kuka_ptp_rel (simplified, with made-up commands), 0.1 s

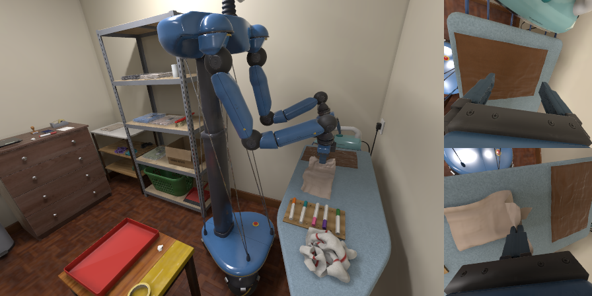R joints -20 15 95 18 -102 25, 493 6 985, 0 32 -95, 0 95 32, 2. L joints 17 4 113 6 -99 -105, 500 323 1014, 33 0 -94, 94 0 33, 94. Torso joints 805. Base. Camera 526 -964 1476, -48 78 -41, 86 50 -8

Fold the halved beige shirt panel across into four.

R: PTP_REL {A1 0.21, A2 -0.03, A3 0.11, A4 0.23, A5 -0.16, A6 -0.10}
R: GRIP(4.8)
